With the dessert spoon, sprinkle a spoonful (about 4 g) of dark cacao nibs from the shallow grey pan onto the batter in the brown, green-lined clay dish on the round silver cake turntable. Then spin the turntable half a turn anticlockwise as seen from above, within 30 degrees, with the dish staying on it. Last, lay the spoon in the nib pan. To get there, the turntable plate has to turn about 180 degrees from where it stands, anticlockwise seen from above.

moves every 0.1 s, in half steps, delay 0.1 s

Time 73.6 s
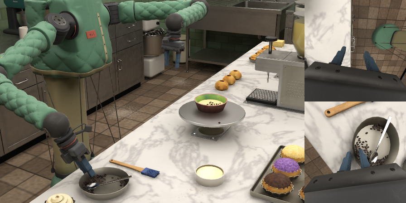C522 R443692556546589498561467428025e332629652 L522650738493599493426499567056e566598863

hold
hold
hold
R492484503
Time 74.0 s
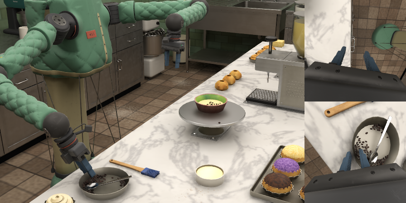C522 R443692556546589498561467428025e332629652 L522651738493599493426499567056e566598863

R485470504
R475448509
R465428516500500500509
R461414531
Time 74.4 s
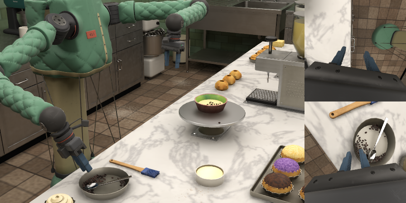C522 R438683557546589498561467428026e327624653 L522651738493599493426499567056e566598863

R464410550501500498518
R469414567
R472420575500500500508
R477428575
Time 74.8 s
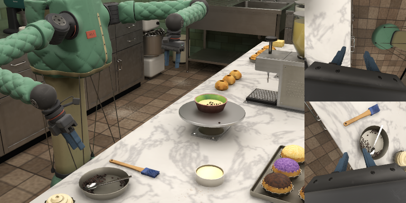C522 R432668568546589498561467428052e316615656 L522650738493599493426499567056e566598863

R481436566500500500503
R485452550
R491470531
R496484515
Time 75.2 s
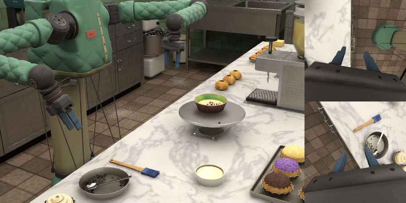C522 R429657579546589497561466428055e305605661 L522650738493599493426499567056e566599863

hold
hold
hold
hold
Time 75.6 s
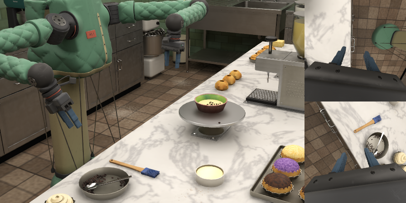C522 R428656580546589498561467428055e304604662 L522651738493599493426499567056e566599863

hold
R498496504
hold
hold
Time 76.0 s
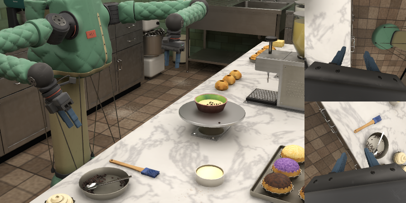C522 R428656580546589498561467428055e304604662 L522650738493599493426499567056e566599863

hold
hold
hold
hold
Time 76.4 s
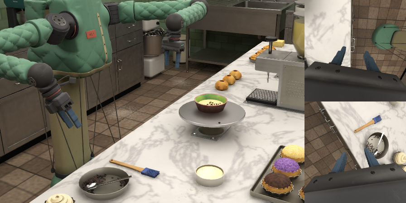C522 R428656580546589498561467428055e304604662 L522651738493599493426499567056e566599863

done
